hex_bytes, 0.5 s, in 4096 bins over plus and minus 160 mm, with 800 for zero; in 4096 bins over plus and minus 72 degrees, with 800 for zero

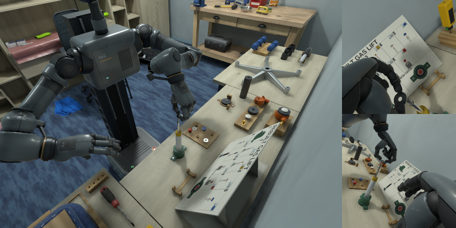R -250 483 341, 33 91 26, 92 -37 11, 96, tips 17 -13 122, 29 106 123, 6 107 125, -18 107 121. L 19 491 502, -6 100 -5, -58 1 82, 8, tips 17 -28 108, 25 -62 109, 6 -45 65, -13 -42 58. Base. Camera 1525, -3 69 73, 100 4 0

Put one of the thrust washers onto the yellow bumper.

80080080080080080000080080080080080080080080080080080080083B8118D57FA8427FFFFF800800800800800800800800800800800800800800800
